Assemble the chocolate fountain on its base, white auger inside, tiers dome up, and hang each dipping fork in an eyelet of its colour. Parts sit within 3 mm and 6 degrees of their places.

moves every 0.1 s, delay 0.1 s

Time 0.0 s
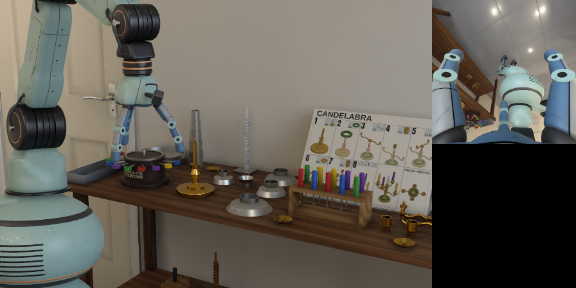C514 R462573547500600500400500497142t500418647i571541647m429541647e408489612

hold
R500497500
R500491501e500490500
R500484502501500500500e500481499
R500480503e500477498
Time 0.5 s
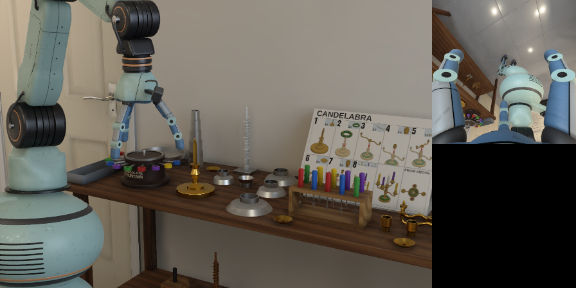C514 R462570547500600500400500497142t500418647i571541647m429541647e408488612

R500482501e500479498
R500488498499500500500e499486499
R500495497
hold
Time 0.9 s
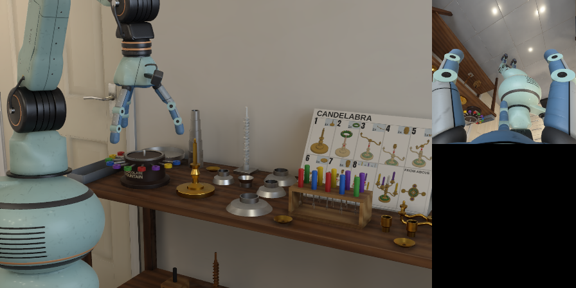C514 R462564548500600500400500497142t500418647i571541647m429541647e407479612

hold
hold
hold
R502499503500499500500t500511500i491495500m509495500
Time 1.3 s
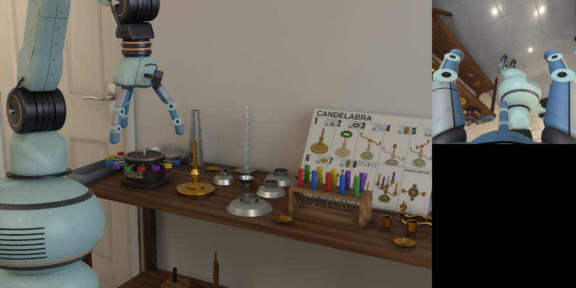C514 R462564547500600500400500497142t500418647i571541647m429541647e407479612

R505500506500497500500t500512500i490494500m510494500
R513501514500493500500t500510499i491495499m509495499
R520501524500489500500t500507499i491495499m509495499
R526502533500485500500t500506500i490494500m510495500
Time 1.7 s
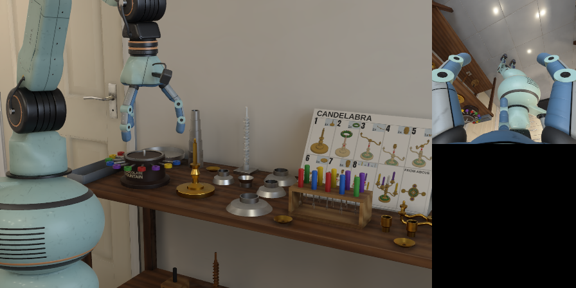C514 R466564552500600500401500489122t500431647i560534647m440534647e408479613

R529502539500483500500t500506500i489494500m511494500
R530502542500482500500t500506500i489494500m511494500
R528502544500481500500t500507500i490494500m510494500
R524501545501481500500t500508500i496497500m504497500
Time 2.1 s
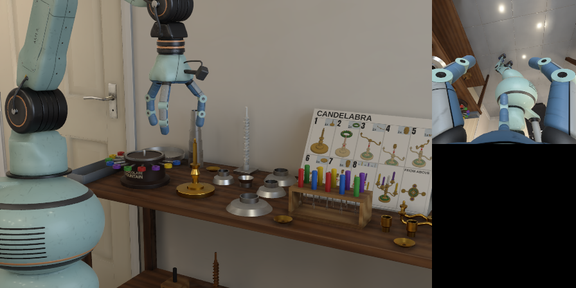C514 R478565569500600499407499464097t500439646i547527647m453527647e411479619

R522501546501481499500t500508500i496498500m504497500
R520502547501482499500t500509500
R518502548501482500500t500499500i496498500m504498500
R516502548501481500500t500509499i484491497m516491497
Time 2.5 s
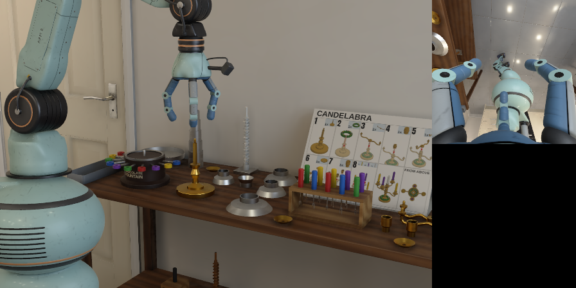C514 R488566590500600499421499439082t500449647i542524647m458524647e412479625

R514502549501481500500t500504500i496498500m504498500
R511501550501481500500t500513499i490494498m510494498
R508501549501482499500t500499500i508504501m492505501
R506502550501481499500i508504501
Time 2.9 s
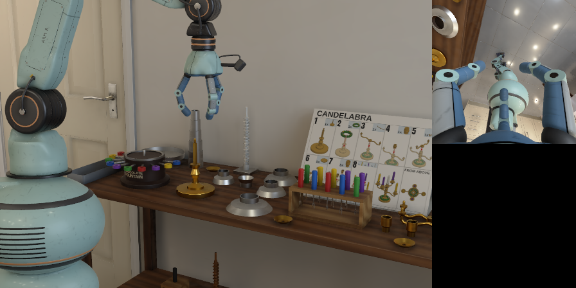C514 R494566612500600499442499418062t500457646i532519645m468518645e413479631

R504502549501482500500
R502502549501482500500
R499502550501481500500
R496502550500481500500
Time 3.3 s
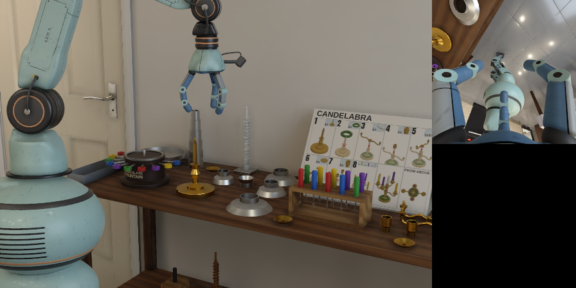C514 R495567634500600499468499405078t500452646i541523647m459524646e412479637

R494502550500481500500
R492501549501482500500
R491501549501482501500
R488502548501481501500
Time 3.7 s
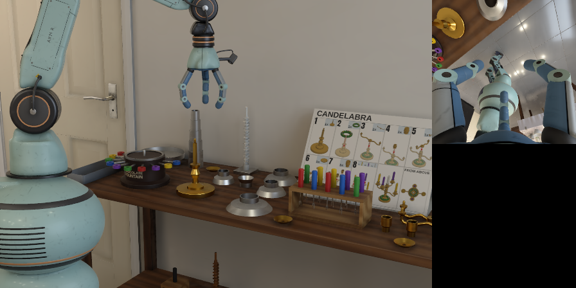C514 R492568656500600499496499400079t500452646i541523647m459524646e410480643

R486502548501481500500
R483502547501481500500
R482502545501482500500
R480502545501482500500
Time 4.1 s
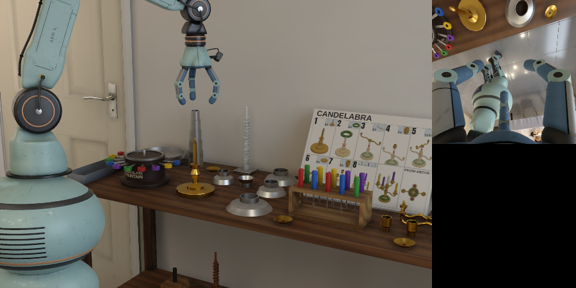C514 R485569677500600499525499403079t500452646i541523647m459524646e408480648

R477501545501481501500
R475501544501481501500
R474502542501481500500
R472502540501482500500
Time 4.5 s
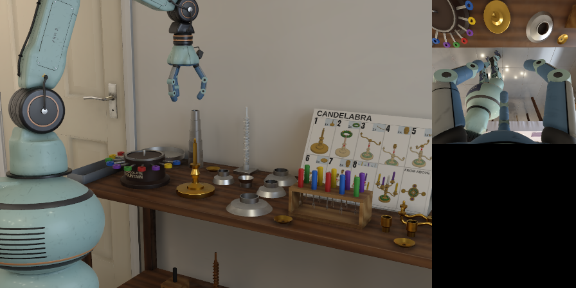C514 R476569695500600499548499413079t500452646i541523647m459524646e406480652

R469502540501482501500
R468502538501481501500
R466502537500481501500
R464502535500482500500
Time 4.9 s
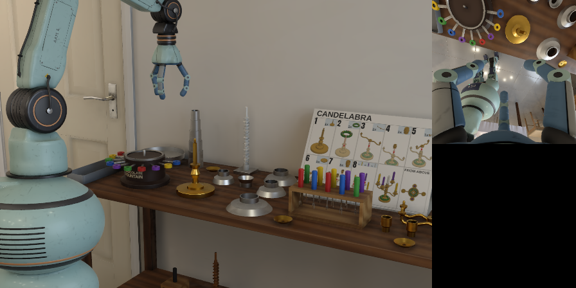C514 R461570714500600499574499433079t500452646i541523647m459524646e403481656

R463502533501482500500
R461501531501482501500
R459501531501481501500
R458502529501481501500
